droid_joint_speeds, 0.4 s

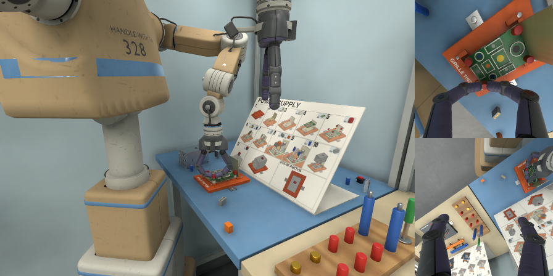R joints 124 6 -116 93 -67 33 85, 393 -116 309, 0 0 -100, 0 100 0, 126, tips 0 -74 146, 0 74 147. L joints 83 0 -126 104 -54 -16 16, 254 88 30, 0 -4 -100, 100 8 0, 6, tips 0 13 129, 0 -10 130. Torso joints 639. Base. Camera 338 -565 350, -15 95 -27, 99 15 -3

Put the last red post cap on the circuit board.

[0.00, 0.00, 0.00, 0.00, 0.00, 0.00, 0.00, 0.00, 0.000, 0.000, 0.000, 0.000, 0.000, 0.000, -0.01, 0.00, -0.01, -0.01, 0.00, -0.01, -0.01, 1.00, 0.000, 0.000, 0.000, 0.000, 0.000, 0.000, 0.000, 0.000, 0.000, 0.000]
